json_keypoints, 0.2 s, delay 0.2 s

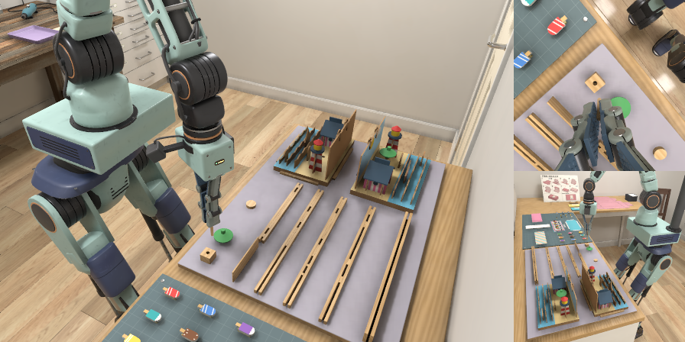R 377 -98 127, 0 0 -100, -90 43 0, 5. Base. Camera 718 -564 662, -37 71 -60, 88 47 1
{"arm": {"points": [376.1, -98.4, 247.2, 387.7, -103.5, 127.2, 365.5, -92.8, 127.1]}, "base": [0.0, 0.0, 0.000]}

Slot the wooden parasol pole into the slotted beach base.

{"arm": {"points": [394.2, -12.2, 283.3, 402.0, -16.2, 163.2, 384.8, -6.0, 163.4]}}
